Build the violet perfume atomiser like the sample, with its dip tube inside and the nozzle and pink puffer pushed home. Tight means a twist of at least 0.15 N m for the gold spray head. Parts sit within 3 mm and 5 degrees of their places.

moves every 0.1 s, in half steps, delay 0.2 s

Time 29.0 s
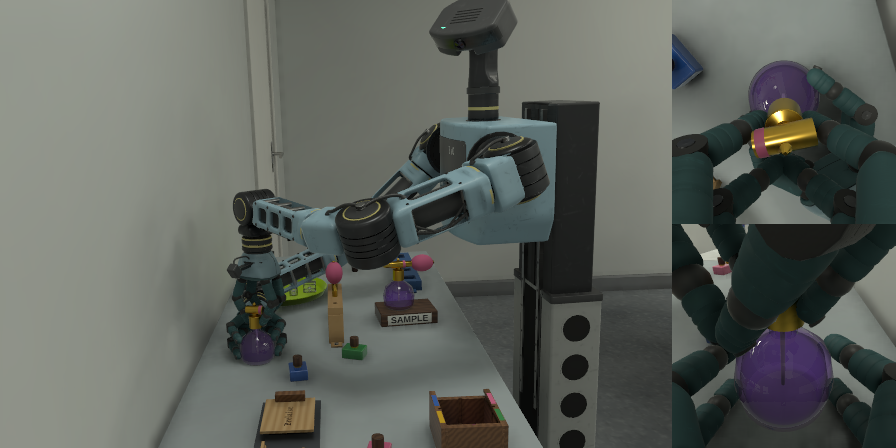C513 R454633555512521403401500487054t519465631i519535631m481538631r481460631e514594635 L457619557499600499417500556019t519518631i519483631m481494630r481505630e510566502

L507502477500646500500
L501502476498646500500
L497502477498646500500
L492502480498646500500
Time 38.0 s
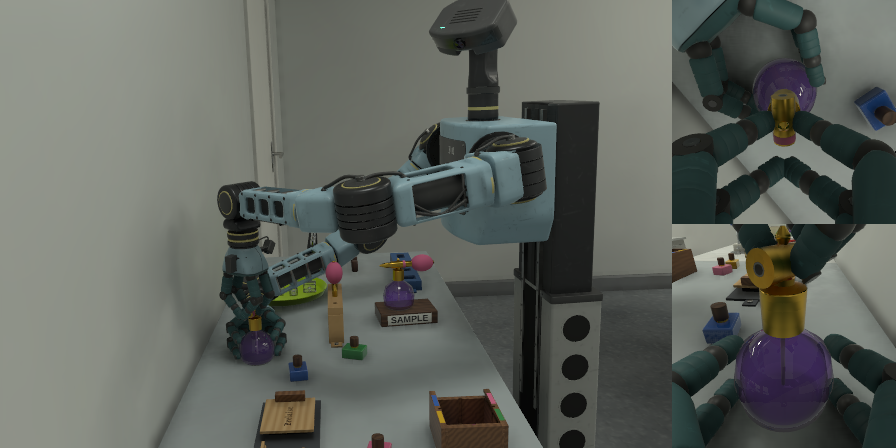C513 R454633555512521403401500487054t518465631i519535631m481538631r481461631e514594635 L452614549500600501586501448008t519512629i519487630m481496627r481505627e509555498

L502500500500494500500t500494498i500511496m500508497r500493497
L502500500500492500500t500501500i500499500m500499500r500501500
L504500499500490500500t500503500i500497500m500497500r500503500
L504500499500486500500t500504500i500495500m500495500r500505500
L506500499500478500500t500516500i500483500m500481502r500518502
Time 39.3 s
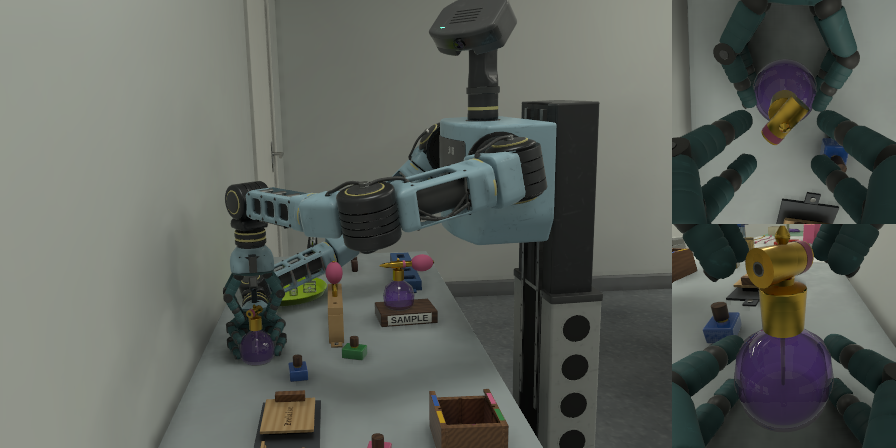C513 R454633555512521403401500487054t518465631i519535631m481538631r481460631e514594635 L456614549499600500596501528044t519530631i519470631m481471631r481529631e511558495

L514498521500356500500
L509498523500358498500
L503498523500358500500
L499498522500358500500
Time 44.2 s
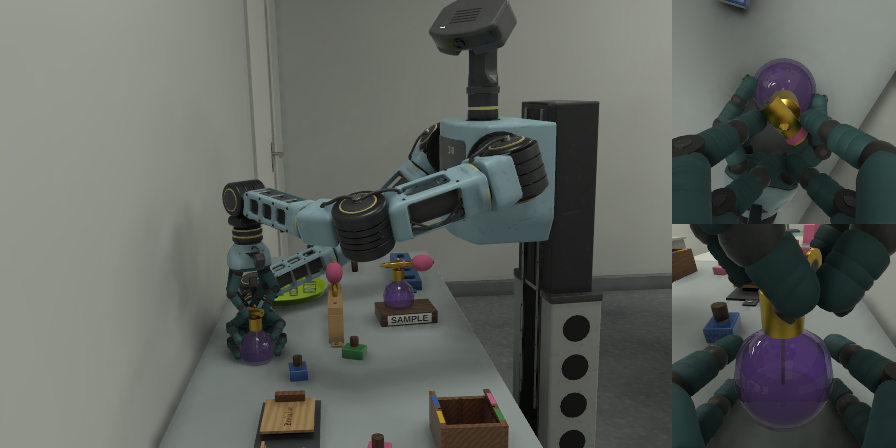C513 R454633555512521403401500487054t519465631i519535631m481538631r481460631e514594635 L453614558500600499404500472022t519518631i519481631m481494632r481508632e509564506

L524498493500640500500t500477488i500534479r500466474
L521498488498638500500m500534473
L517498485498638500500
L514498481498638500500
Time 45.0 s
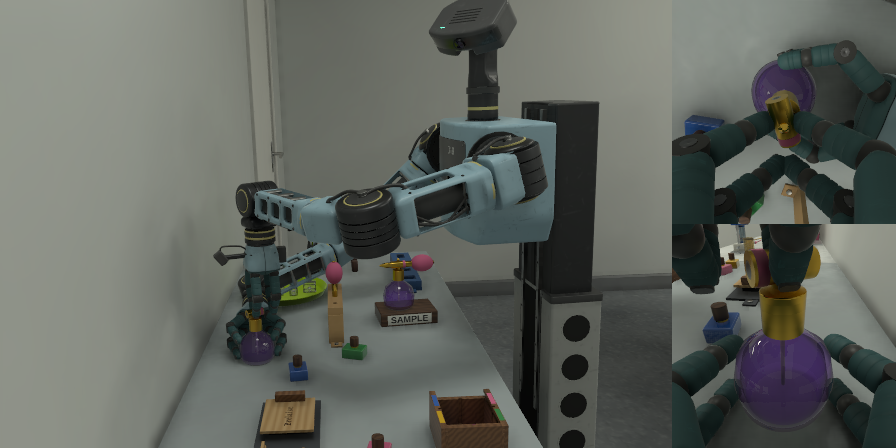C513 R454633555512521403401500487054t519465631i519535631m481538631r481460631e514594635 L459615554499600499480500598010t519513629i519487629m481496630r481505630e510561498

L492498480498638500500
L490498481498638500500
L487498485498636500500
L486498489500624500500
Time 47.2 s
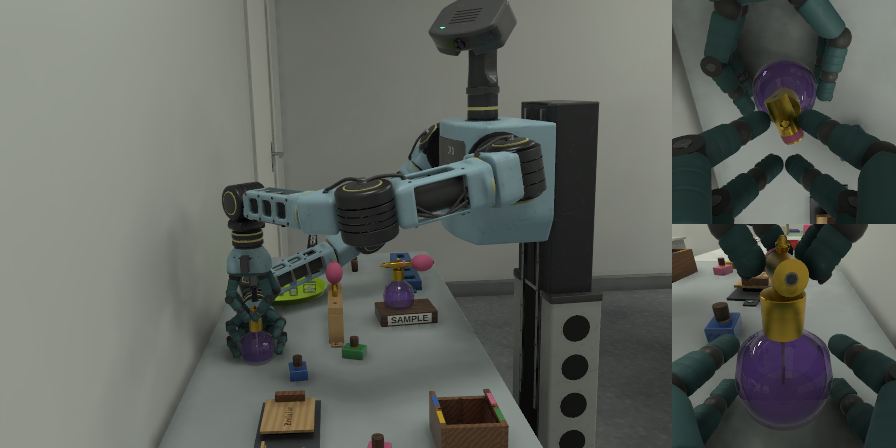C513 R454633556512521403401500487064t519460631i519540631m481543631r481456631e514594637 L454614549500600500600500495021t520519630i519481630m481490631r481511630e510556496

R501440570504492529500m500499500 L513490507500414500500t499498500
R505426571507488544500 L512494509500398500500
R510412568512484560500 L512496513500386500500
R515406565513480572500e506476585 L509496514500380500500i500499500e500516510
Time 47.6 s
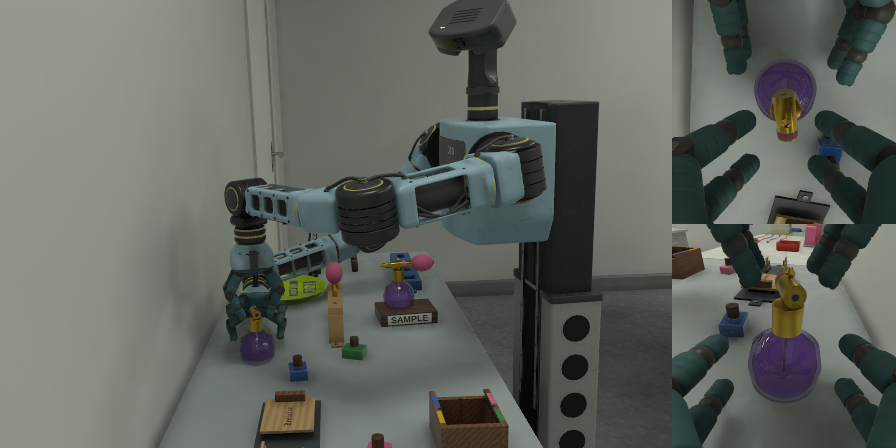C513 R454626565512523404401492486076t519454631i519546631m481547631r481453631e516596646 L456612550500600500595500530039t519528630i519473631m481473631r481527631e510556495

R519406562514474577500 L507498514500376500500
R522410558514470579500 L505498513500374500500
R525418555516466579500 L501498513500374500500
R526424551516464579500 L500498510500374500500
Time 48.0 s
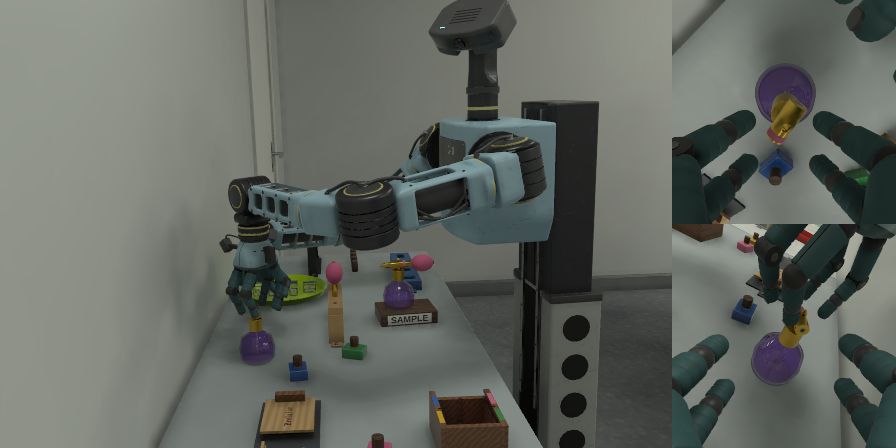C513 R455611577511536407414457474076t519454631i519546631m481547631r481453631e519593662 L457612552500600500554500584039t518528631i519472631m481472631r481528631e510558497

R528430549516460577500 L496498509500374502500
R531436546516458575500 L496498507500374502500
R533444544519456574500 L495498505500374502500
R536452541519452572500 L495498503502374500500
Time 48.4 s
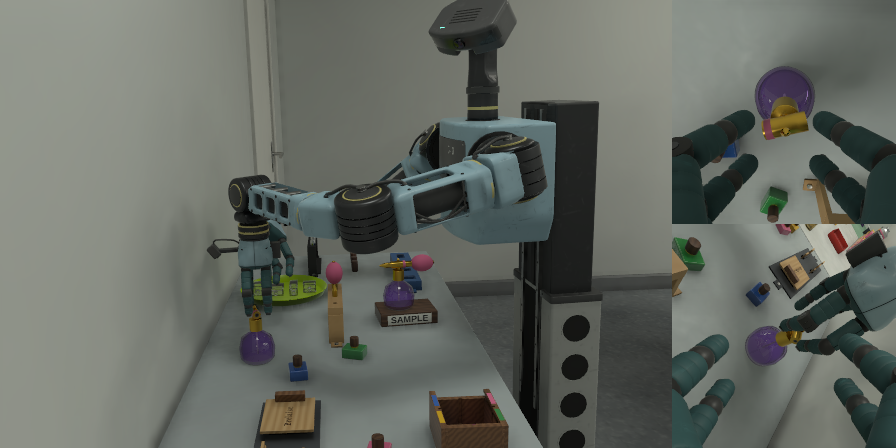C513 R460598586509550414449428453076t519454631i519546631m481547631r481453631e520587672 L457611554500600500482500598039t518528631i519472631m481472631r481528631e510559499

R539460537520450568500 L495498503502374500500
R541466536519446565500 L495500503500374500500
R542474532519444563500 L496498501500378500500
R545480530521442564500 L496498499500386500500
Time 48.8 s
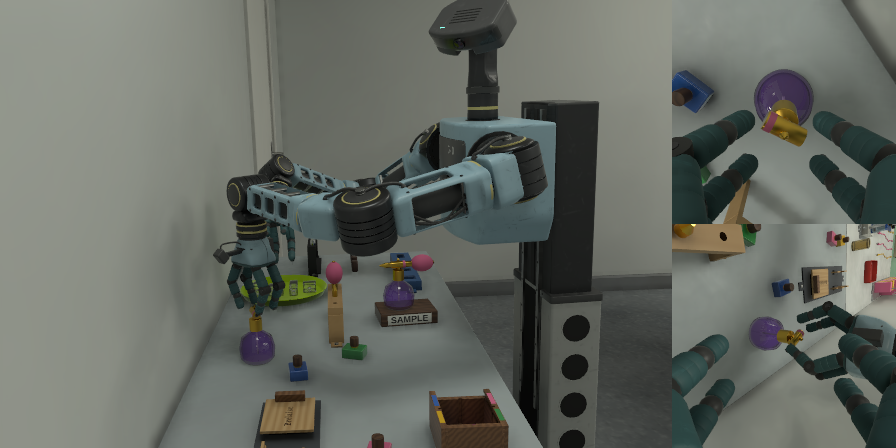C513 R466590594506563422497422437076t519454631i519546631m481547631r481453631e521582678 L455611555500600500420500559039t518528631i519472631m481472631r481528631e509560500

R547488527521440562500 L498500500500402500500
R552494526522440558500 L498502500500420500500
R554502524523438554500 L500502500500444500500
R557510521523436552500 L500502498500464500500
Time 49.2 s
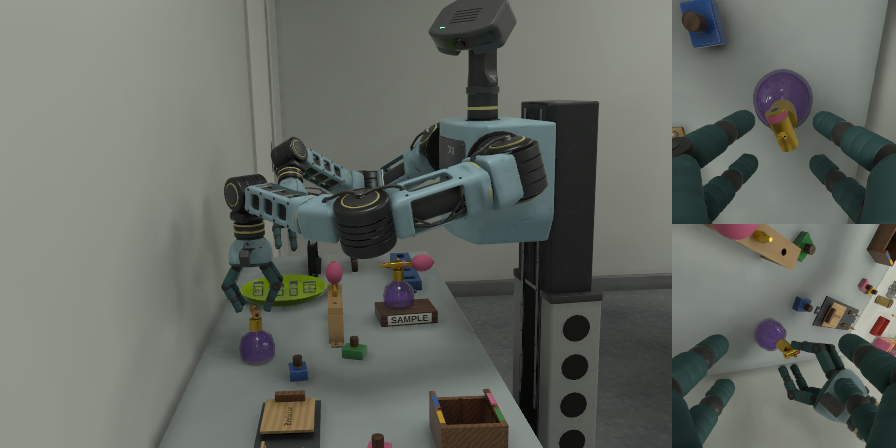C513 R473587600504574433546439436076t519454631i519546631m481547631r481453631e522578683 L454611555500600500400500495039t518528631i519472631m481472631r481528631e509562502

R558518517524432550500
R561524513525432546500
R559532511524434542500
R556538506523438536500
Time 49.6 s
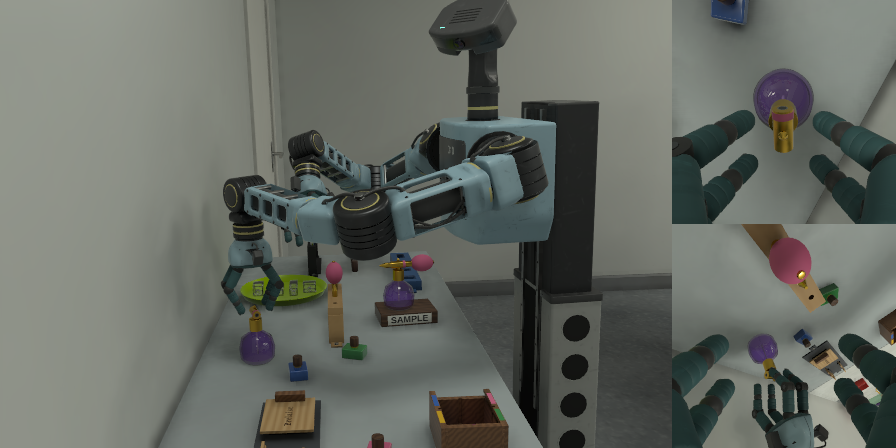C513 R482588604501584445583469454076t519454631i519546631m481547631r481453631e525575687 L454612555500600500405500468039t518528631i519472631m481472631r481528631e509562502

R547540500518450529500
R536538495514462521500
R522532493508478512500
R512524492
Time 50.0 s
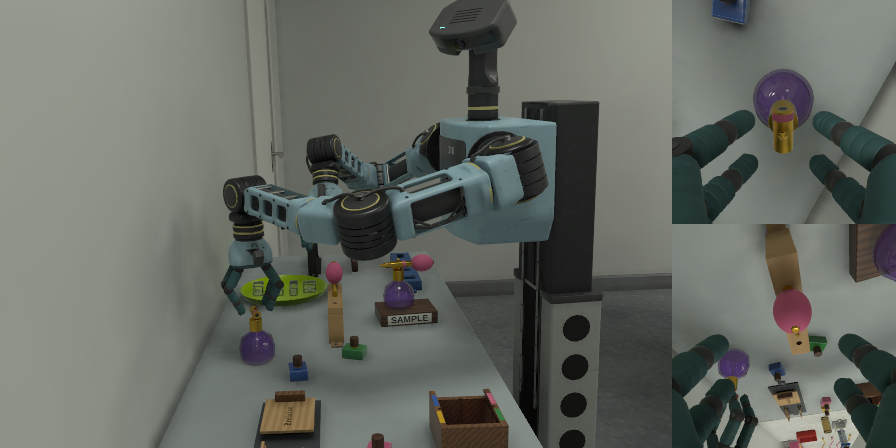C513 R491595605499591458599494486076t519454631i519546631m481547631r481453631e528574690 L454612555500600500405500468039t518528631i519472631m481472631r481528631e509562502

R506514493
hold
hold
hold
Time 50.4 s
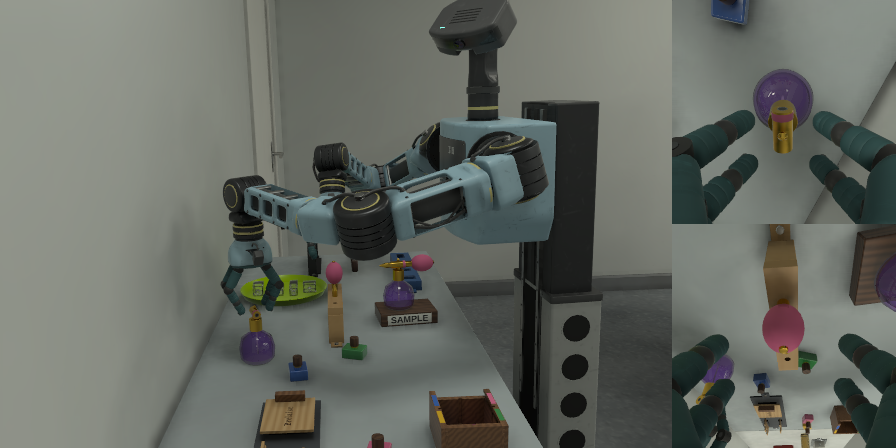C513 R494600604498592461600500495076t519454631i519546631m481547631r481453631e528575689 L454612555500600500405500468039t518528631i519472631m481472631r481528631e509562502

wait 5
R501502496t500505500i500495500m500494500r500505500 L502500498500498500500t500496500i500505500m500505500r500496500
R501506494 L502502500
R502514490t500505500i500495500r500505500 L502506500r500496500
R503520488t500505500i500495500m500495500r500505500 L504508501502498502500t500496500i500505500m500505500r500496500
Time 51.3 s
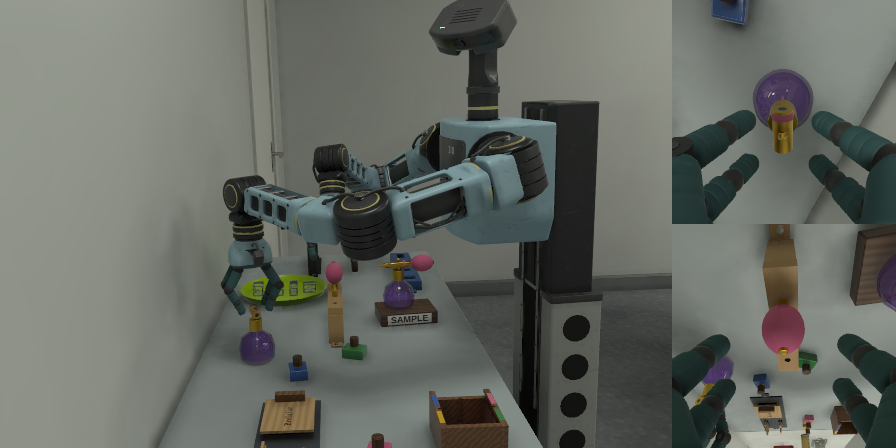C513 R494600604498592460600500495072t519456631i519544631m481544631r481455631e528575689 L454612555500600500405500468036t518526631i519474631m481474631r481526631e509562502

R501526486t500505500i500495500m500495500r500505500 L504510499i500505500m500504500r500496500
R501530484502500502500t500505500i500495500m500495500r500505500 L504510499t500496500m500504500r500496500
R501528484t500505500i500495500m500495500r500505500 L502508498500498500500t500496500i500504500m500504500r500496500
R501524486t500505500i500495500m500495500r500505500 L502506500i500504500m500504500r500496500
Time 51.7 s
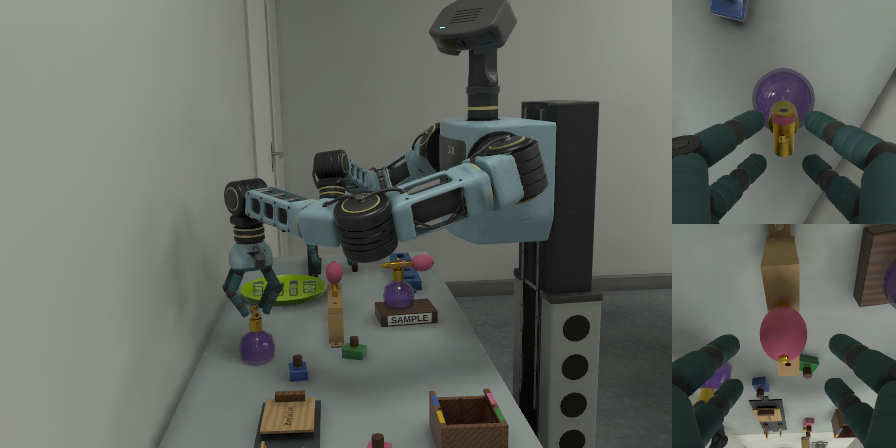C513 R494604602499592461600499495060t519462631i519539631m481539631r481461631e528577688 L454613555499600500406499467026t518521630i519479631m481479631r481522631e510563502

R502516490t500505500i500495500m500495500r500505500 Lt500496500i500504500m500504500r500496500
R501512494t500505500i500495500m500495500r500505500 Li500504500m500504500r500496500
Rt500505500i500495500m500495500r500505500 Lt500496500i500504500m500504500r500496500
Rt500505500i500495500m500495500r500505500 Lt500496500i500504500m500504500r500496500
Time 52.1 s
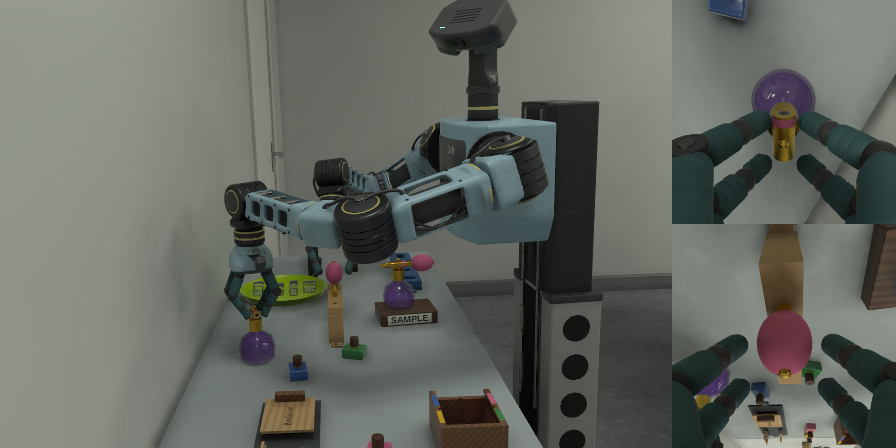C513 R494608600498592461600500495049t519468631i519533631m481533631r481466631e528579687 L454615556500600500406500466017t518517630i519484631m481484631r481517631e510564502

Rt500505500i500495500m500495500r500505500 Li500499500m500504500r500496500
Rt500505500i500495500m500495500r500505500 Lt500502501i500499500m500504501r500496501
Rt500505500i500495500m500495500r500505500 Lt500502500m500504500r500496500
Rt500501500i500498500m500495500r500505500 Lm500505500r500496500
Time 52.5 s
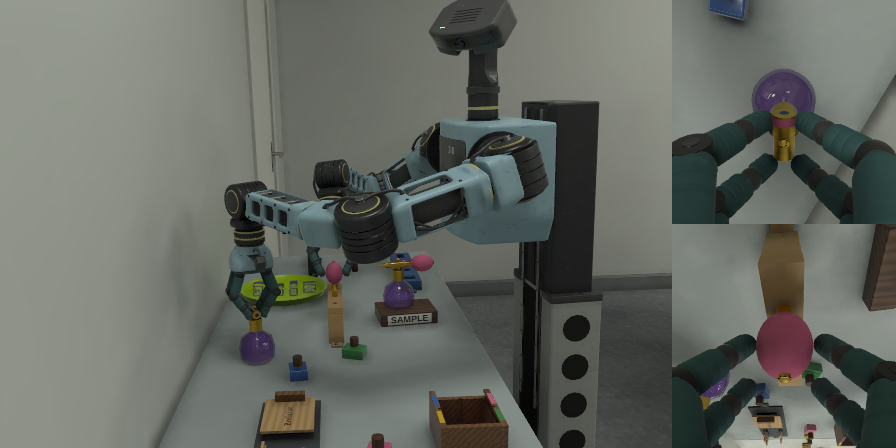C513 R493609600498592461600501495038t519474631i519528631m481528631r481472631e528580686 L454615556500600500406500466014t518514631i519484631m481488631r481513631e510564502

Ri500500499m500495500r500505500 Lm500506500r500495500
Rt500499500m500495500r500505500 Lr500495500
Rm500495500r500505500 Lr500495500
Rm500495500r500505500 Lt500497499i500505498m500504498r500497498
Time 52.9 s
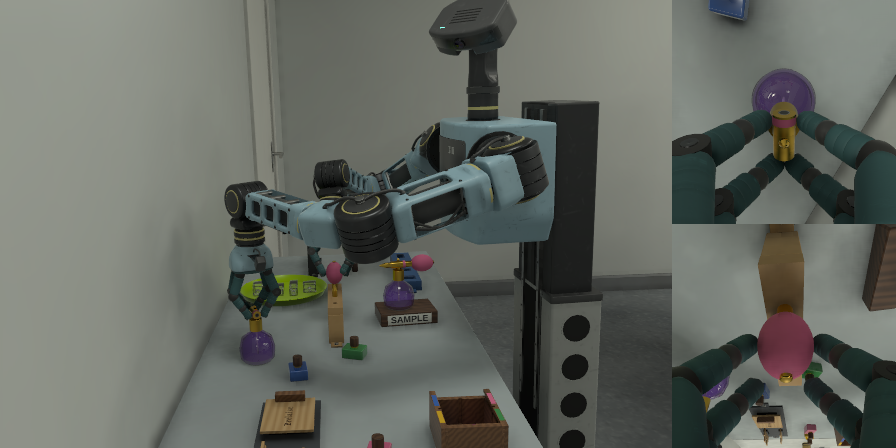C513 R494609600498592461600501495036t519475631i519527631m481522631r481477631e528580686 L454615556500600500406500466016t518516631i519484631m481493631r481508631e510564502

Rm500495500r500505500 Lt500494498i500510497m500509495r500492496
Ri500500501m500495500r500505500 Lt500491497i500515494m500514492r500487493
Rm500495500r500505500 Li500513495m500513493
Rm500495500r500505500 Lr500488494
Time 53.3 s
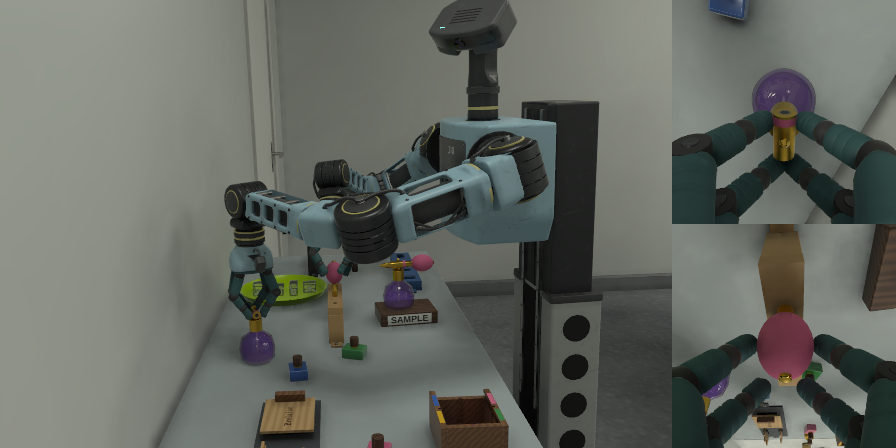C513 R493609600498592461600501495037t519475631i519528631m481517631r481483631e528580686 L454615556500600500406500466012t518515630i519486631m481495631r481507631e510564502

Rm500495500r500505500 Lm500512494
Rm500495500r500505500
Rm500495500r500505500
Rm500495500r500505500
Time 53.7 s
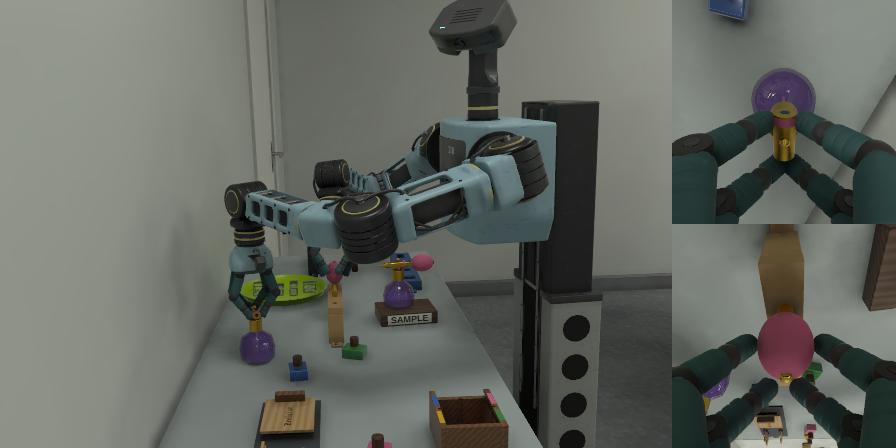C513 R493608600498592461600501495037t519475631i519528632m481511631r481488631e528580686 L454615556500600500406500466011t518514630i519487631m481495631r481507631e510564502

Rm500495500r500505500
R502498498t500503499i500495499m500498499r500503499 L502498498500502500500
R502492498t500507498i500490497m500493496r500507496 L502500498500510500500
R502486498t500510497i500485496m500488494r500512494 L504500499500518500500
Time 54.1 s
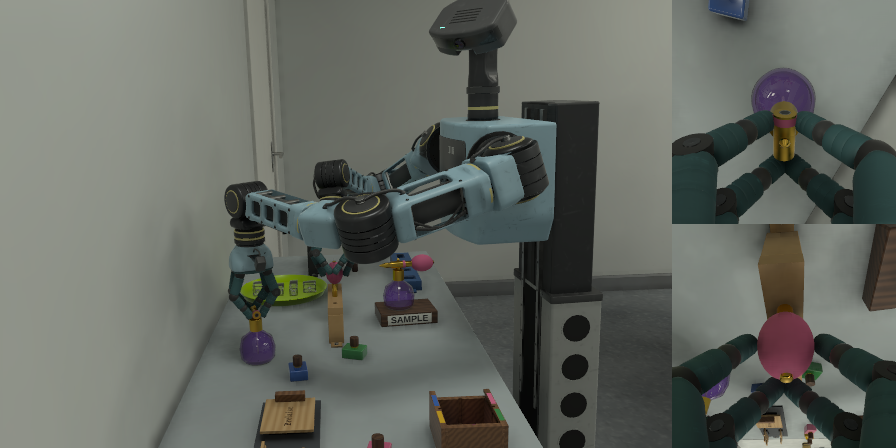C513 R493608600498592461600501495037t519475631i519528632m481507631r481493632e528580686 L454615556500600500406500466011t518514630i519487631m481495631r481507631e510564502

Rt500510498i500485496m500488494r500512494 L504498499500516500500
hold
hold
hold
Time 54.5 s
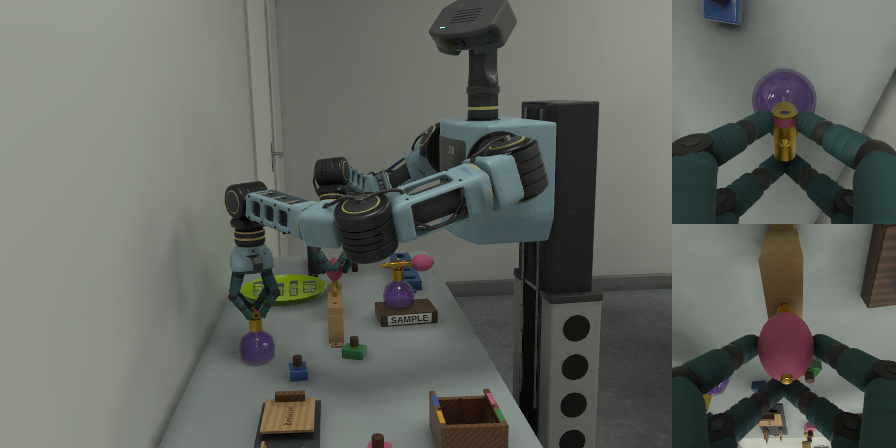C513 R494607600498592461600501495031t519478631i519525631m481506630r481494630e528579686 L454615555500600500404500474011t518514630i519487631m481495631r481507631e510564502

hold
R500486498499506496500 L504498501500526502500
R495474497495514493500 L504500499500554502500
R487466495493528484500 L506500499500584500500
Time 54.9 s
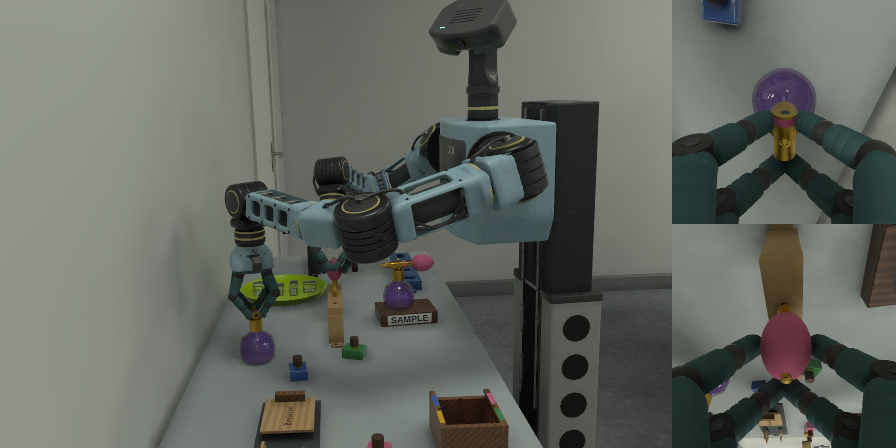C513 R494607600498592461600500495029t519479631i519524631m481506630r481494630e528579686 L454615555500600500403500475011t518514630i519487631m481495631r481507631e510563502

R479470491489540477500 L507498497500600500500
R470478489484554468500 L509498498500610500500
R464490488482566461500 L509498496500614500500
R460498485481570457500 L507498495498618502500
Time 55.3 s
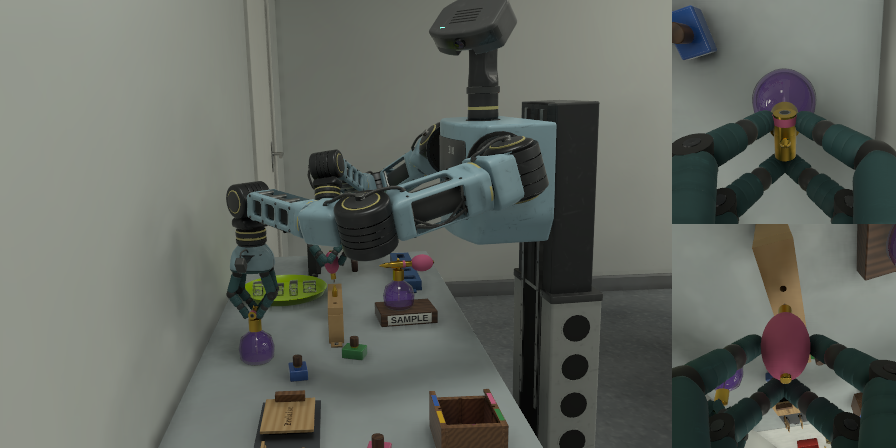C513 R491602599500590457597490478028t519479631i519523631m481506630r481494630e526579685 L455615556500600500403499523011t518514630i519487631m481495631r481507631e510562501

R460502485479572455500 L507498495500618502500
R460506485480570451500 L505498495500618500500
R458506485480570449500 L506498493500618500500
R458510485481568445500 L504498493498620500500
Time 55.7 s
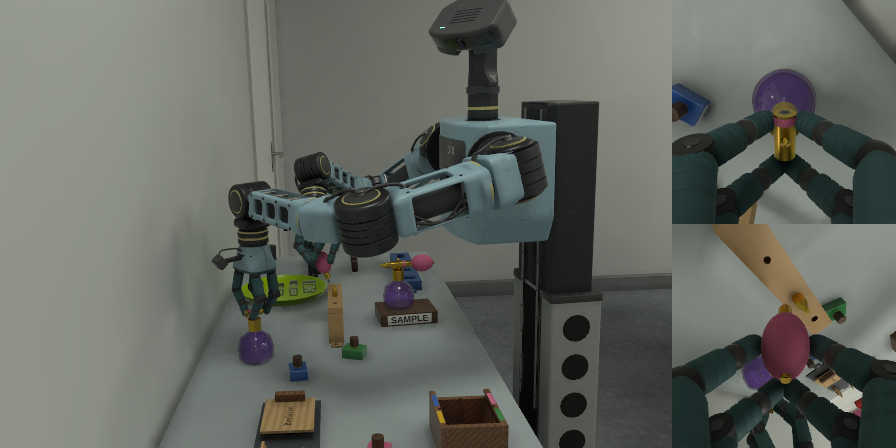C513 R484601596502584446574462445027t519479631i519523630m481506630r481494630e526582683 L456615555499600500440499580011t518514630i519487631m481495631r481507631e510561500

R460512485484566443500 L504498493500620502500
R460514485484564441500 L502498492500620502500
R460516485484562439500 L502498492500618500500
R460518485485560437500 L499498494498618500500
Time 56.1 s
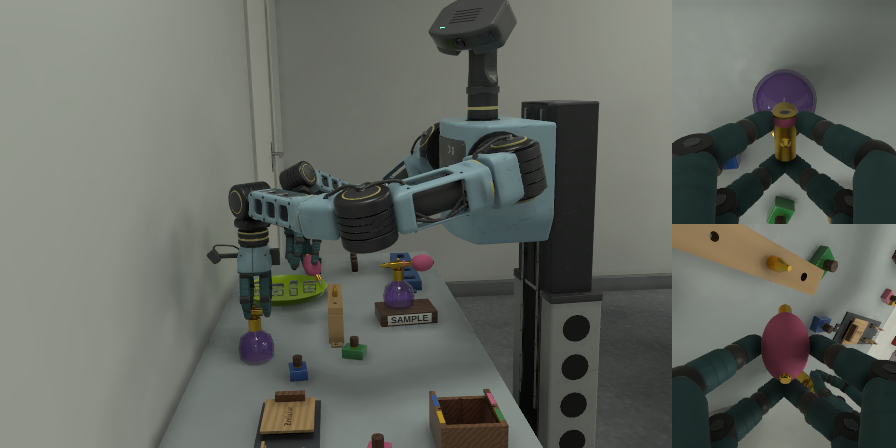C513 R476603594505576435531437429027t519479631i519523630m481506630r481494630e526585680 L456615554499600500507500600011t518514630i519487631m481495631r481507631e510559499

R460520485485558437500 L499498494498618500500
R460522487485556435500 L499498496500614502500
R458524487486556432500 L499498496500608500500
R458526485487552430500 L499500496500594500500
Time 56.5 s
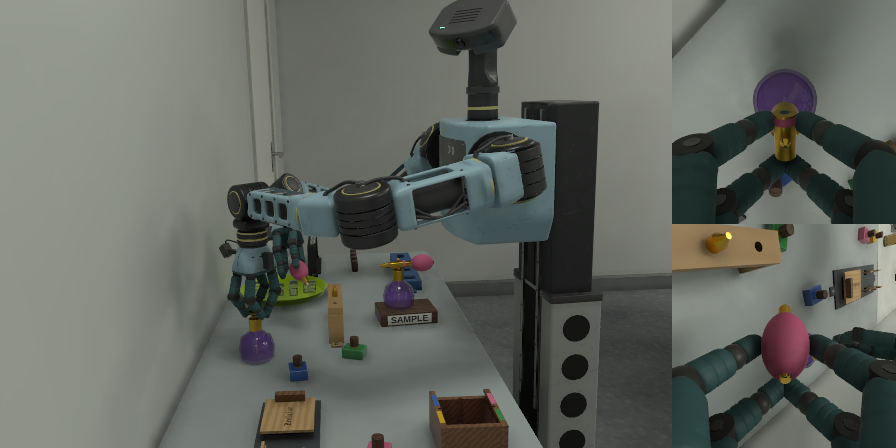C513 R469606591508567426479429433027t519479631i519523630m481506630r481494630e525588676 L456615553500600500570500572011t518514630i519487631m481495631r481507631e510557498

R460528485487550428500 L498500498500578500500
R460530485487548428500 L498500498500556500500
R460534485487546426500 L500500498500538500500
R461536483489542426500 L500502498
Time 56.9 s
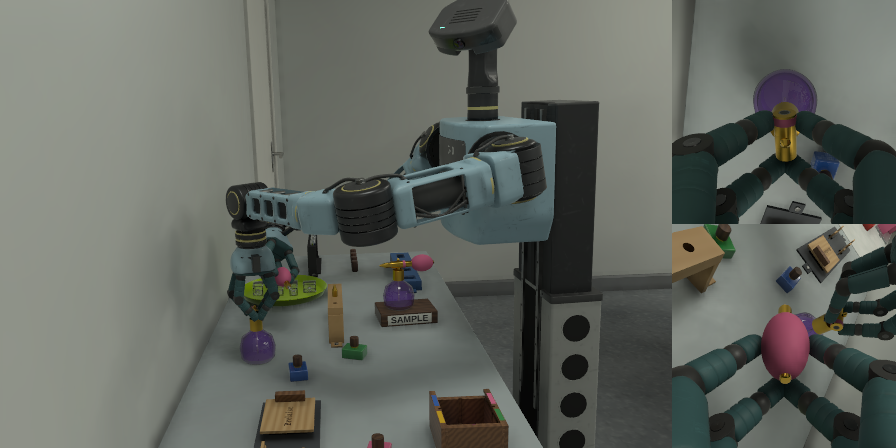C513 R461611589510556418433443453027t519479631i519523630m481506630r481494630e523591670 L455615552500600500597500525011t519514630i519487631m481495631r481507631e509556498

R461536481489538426500
R468530477492532435500
R475526472493526445500
R485518466496518462500
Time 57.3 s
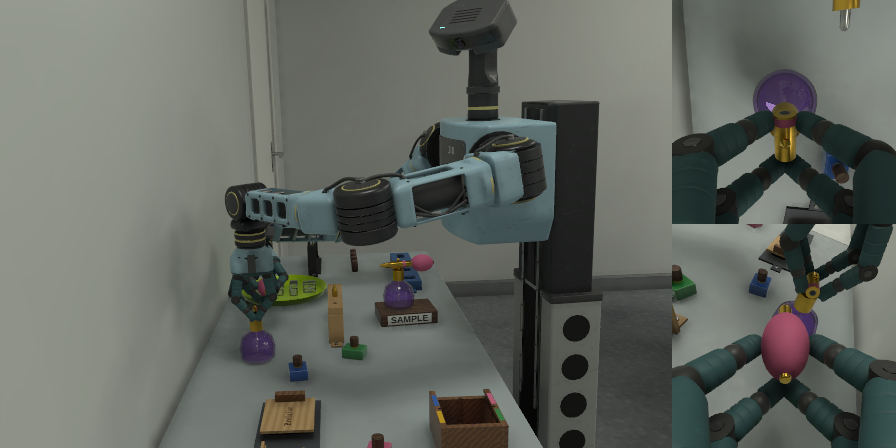C513 R454617586512545411406478476027t519479631i519523630m481506630r481494630e520593663 L455615552500600500599500513011t518514630i519487630m481495631r481507631e509556498

R494512464499512477500
R500506469
R503500478
hold
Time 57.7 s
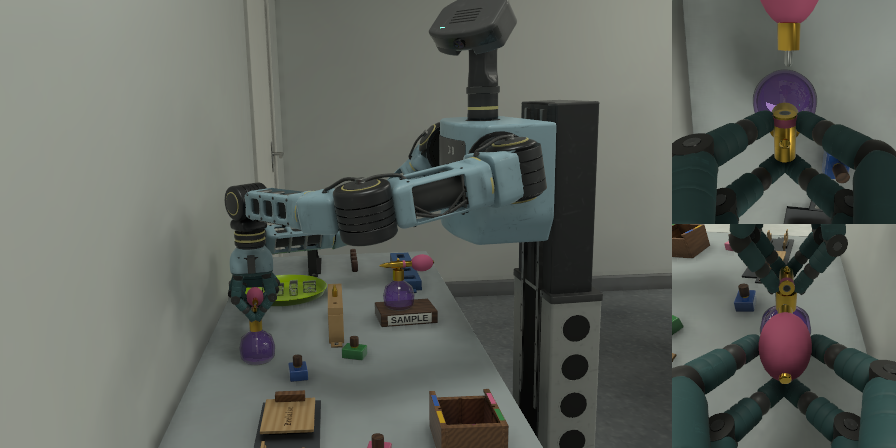C513 R451620580512539409401499486029t519479631i519523631m481506630r481494630e517594656 L455615552500600500599500513011t518514630i519487630m481495631r481507631e509556498

R503498495
hold
hold
hold
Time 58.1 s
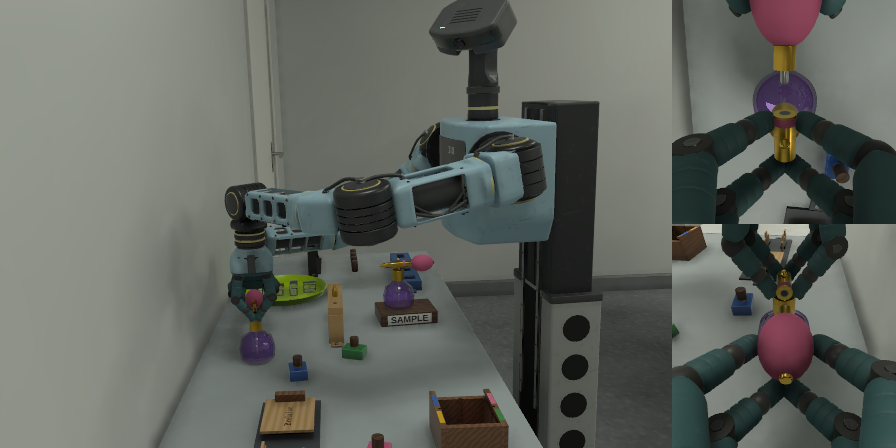C513 R452620578512540409401500487031t519478631i519525631m481506630r481494630e517594655 L455615552500600500599500513011t518514630i519487630m481495631r481507631e509556498

R501500496498500500500
R502500492
R503500484496498499500
R504500480
R505500478
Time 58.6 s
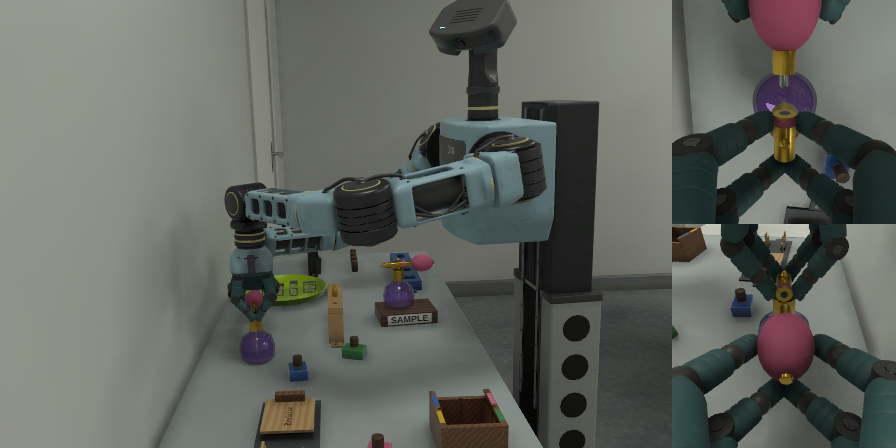C513 R452620577512539409401500487032t519477631i519525631m481506630r481494630e517594654 L455615552500600500599500513011t518514630i519487630m481495631r481507631e509556498

R505500478
R504500480e493496492
R506498483
R504498489
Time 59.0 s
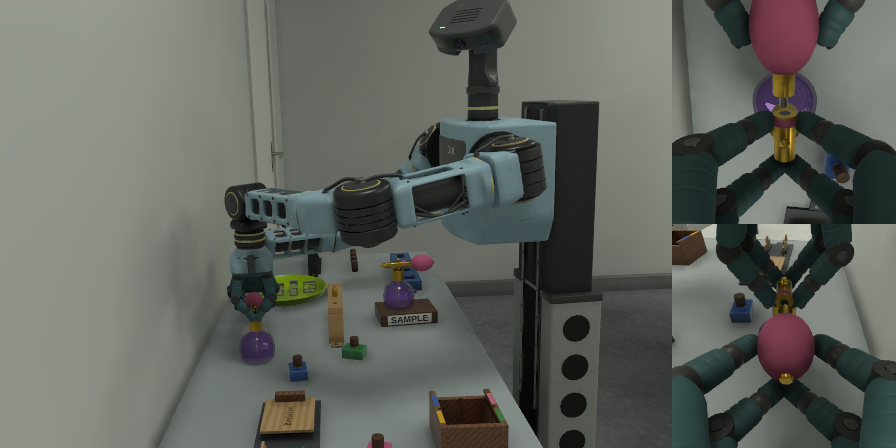C513 R452620573513538408401500486032t519477631i519526631m481506630r481494630e516594652 L455615552500600500599500513011t518514630i519487630m481495631r481507631e509556498

R504498493498500500500
hold
hold
hold
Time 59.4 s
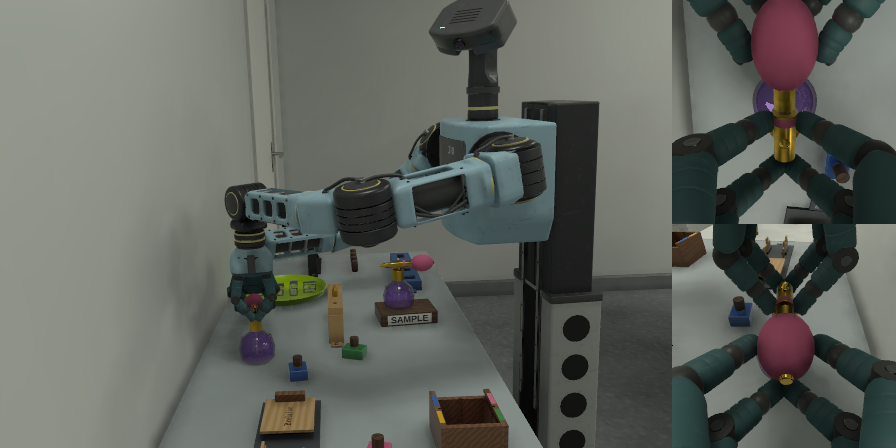C513 R452620571513538408401500486032t519477631i519525631m481506630r481494630e516594651 L455615552500600500599500513011t518514630i519487630m481495631r481507631e509556498

R502498498t500512496i500481495m500484492r500516492 Lt500489496i500517493m500517491r500483491
Rt500523490i500465485m500470480r500530480 Lt500479489i500531481m500530478r500470479
R503500497t500534481i500452469m500459462r500541462 Lt500469480i500543465m500541461r500458462
Ri500450467m500459460r500541460 Lt500469480i500544463m500542459r500458460
Rt500533482i500450466m500459460r500542460
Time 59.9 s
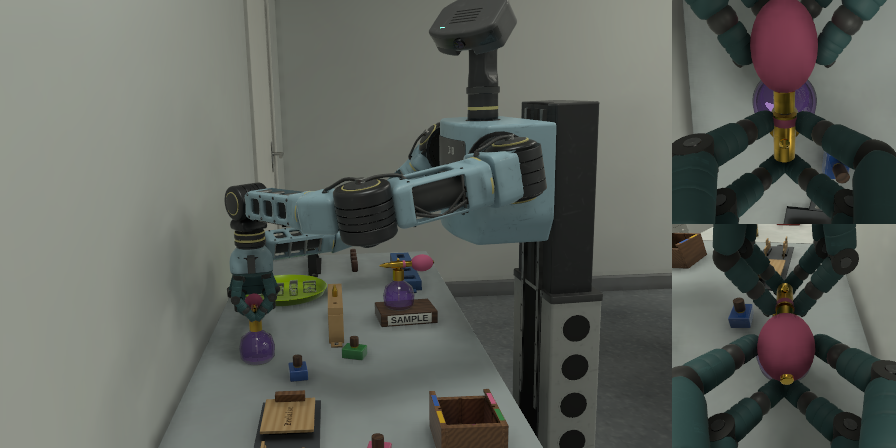C513 R452620571513537408401500486031t519478631i519525631m481505630r481495630e516594651 L455615552500600500599500513010t518513630i519487630m481496630r481506630e509556498

R502498498
R503498497 L502500502
R504498493 L501500504
R504498489 L503500507
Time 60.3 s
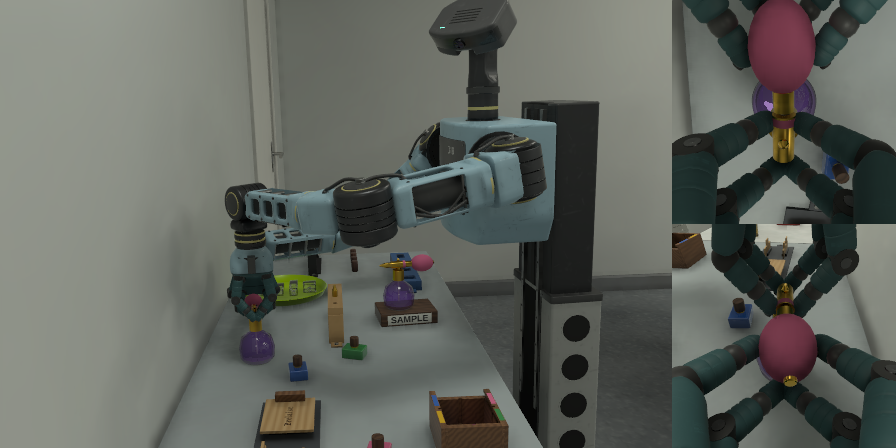C513 R452620571513537408401500486029t519480630i519525631m481504630r481495630e516594651 L455615552500600500599500513009t518512629i519487630m481496630r481505630e509556498

R505498485 L502500509
R506498481
R506498481 L502500511
R506498481
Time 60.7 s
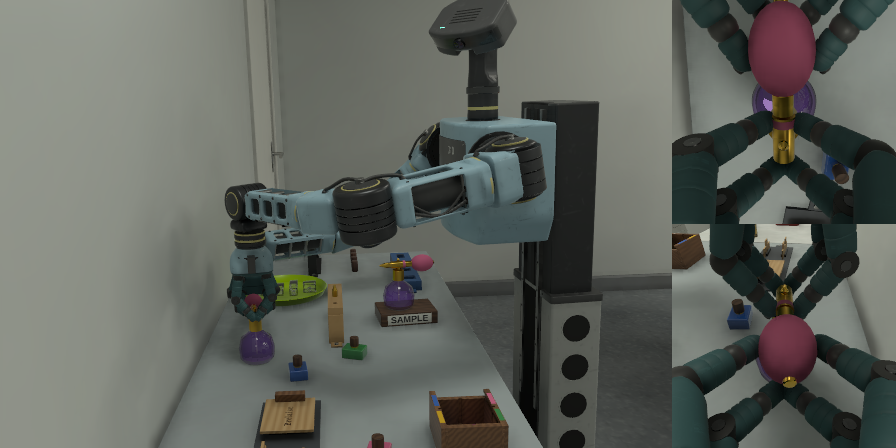C513 R452620570513537408401500486029t519480629i519525631m481504630r481495630e516594651 L455615552500600500599500514009t518512629i519487630m481496630r481505630e509556498

hold
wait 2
R506500481t500538475i500444453m500455446r500546446 Lt501465473i500549449m500545445r500454446
R507500479t500539474i500443450m500454443r500546443 Lt501464472i500550446m500546442r500454443
R507500477i500443449m500454442r500546442 L501498513t501463471i500550445m500546441r500454442
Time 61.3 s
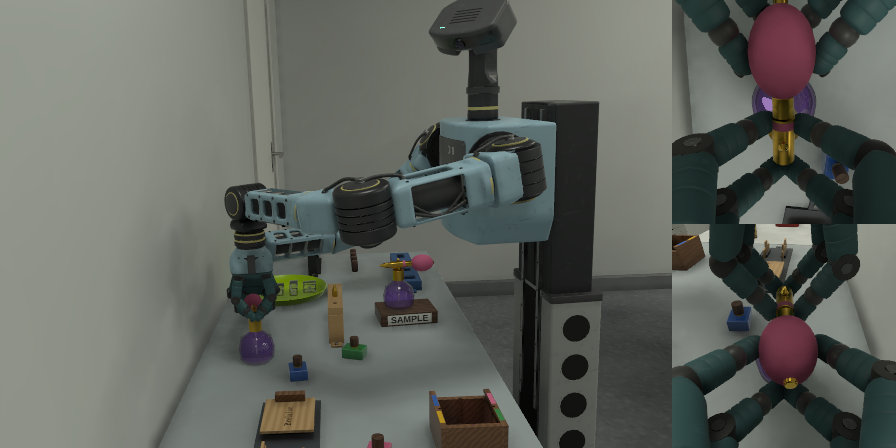C513 R452620570513537408401500486029t519480629i519525631m481504630r481495630e516594650 L455615552500600500599500514008t517512629i519487630m481496630r481505630e509556498

R507498477t500538474 Li500550444
hold
hold
hold
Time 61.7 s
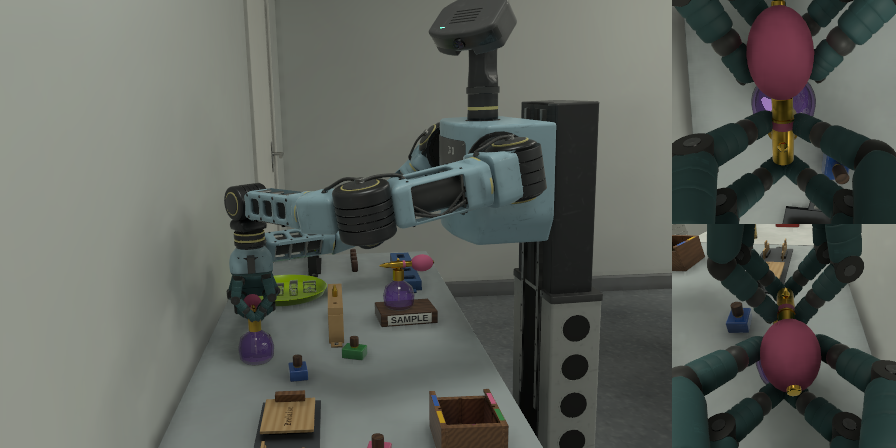C513 R452620568513537408401500486026t519483628i519525631m481504630r481496630e516594650 L454615552500600499599500514008t518511628i519487630m481497630r481505630e509556499

R505498487 L504500511
R504498489 L504500509
R503498495 L505500505
R504498499 L504500501
R504498501 L504500499
R502500502 L505500497
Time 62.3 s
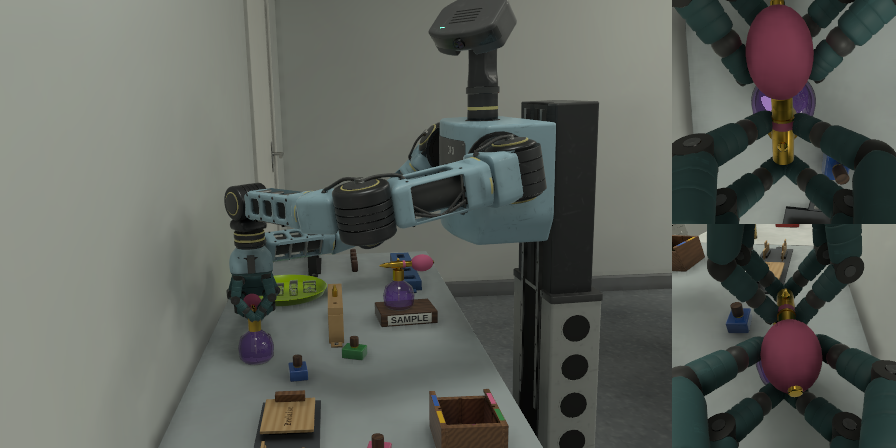C513 R453620568513536408401500486026t519483627i519525631m481504630r481496630e516594650 L454615552500600500599500514008t518511628i519487630m481497630r481505630e509556498

R502500502
hold
R502498502
hold
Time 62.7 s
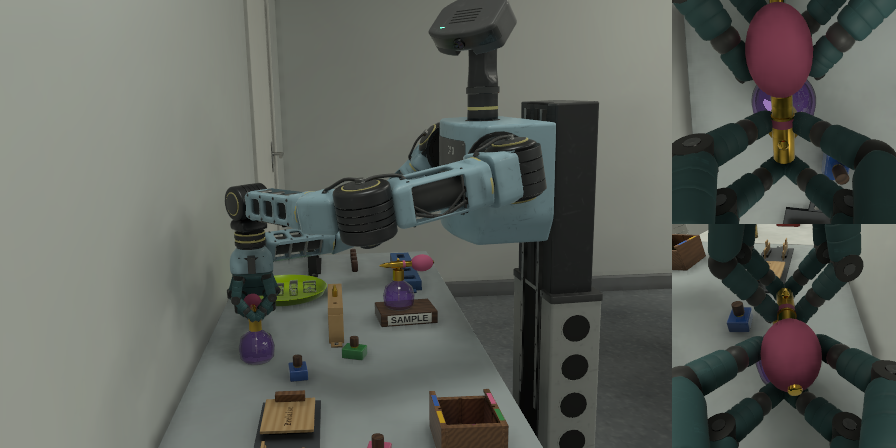C513 R453620569513537408401500486026t519483627i519525631m481504630r481496630e516594650 L455615552500600500599500514008t519511628i519487630m481497630r481505630e509556498

hold
R502498502t500520491i500462482m500468476r500532476 L502498498t500479488i500534478m500532475r500468476
R501498504t500499500i500499500m500499500r500499500 Lt499500500i500499500m500501500r500501500
Rt500498500i500502500m500502500r500498500 L502496498t500502500i500498500m500498500r500502500
R501498504t500497500i500504500m500504500r500496500 Lt500504500i500496500m500496500r500504500
